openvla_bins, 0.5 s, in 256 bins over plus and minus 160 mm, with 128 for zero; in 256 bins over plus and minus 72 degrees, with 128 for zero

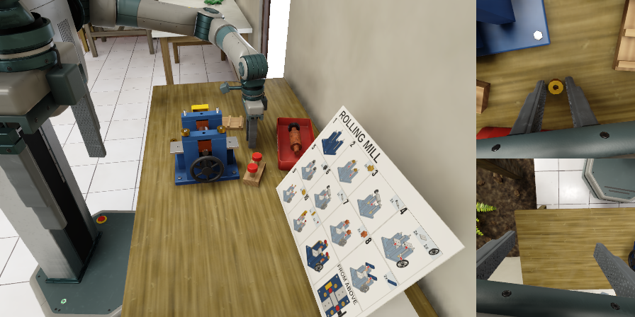R -219 29 425, 0 78 62, 2 -62 78, 128. L 44 -59 1058, 0 78 62, -14 -62 78, 32. Base. Camera 1424, 0 -79 -62

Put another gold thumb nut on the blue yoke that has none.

128 128 128 128 128 128 255 128 128 128 128 128 128 23 128 128 128
